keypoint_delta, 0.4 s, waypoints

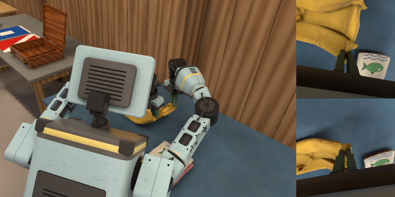R 157 735 989, -2 98 -20, 72 -12 -68, 7. L 61 733 886, 22 97 6, 71 -12 -69, 8. Base. Camera 872, 2 58 81, 100 -3 0

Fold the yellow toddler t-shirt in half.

R494480507507498491501498498 L494479506501500498507500492 B500500500
